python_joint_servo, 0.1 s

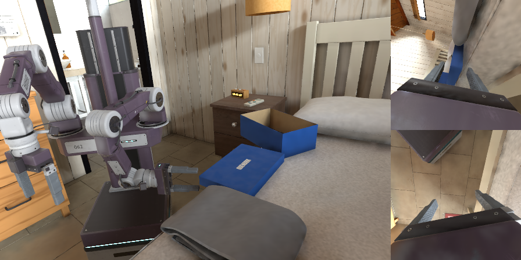R joints -12 36 84 0 59 38, 481 -95 639, 0 0 -100, 44 90 0, 110. L joints -25 84 116 -80 86 -70, 331 344 535, 24 97 0, 0 0 -100, 65. Torso joints 322. Camera 1081 320 1025, -93 5 -37, 9 99 -8
right.servo_j([-0.217, 0.630, 1.471, -0.001, 1.036, 0.671])
right.gripper.move(0.110)
left.servo_j([-0.437, 1.472, 2.032, -1.388, 1.498, -1.216])
left.gripper.move(0.065)
torso.move(0.322)

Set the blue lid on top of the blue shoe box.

left.servo_j([-0.390, 1.477, 2.039, -1.434, 1.514, -1.202])
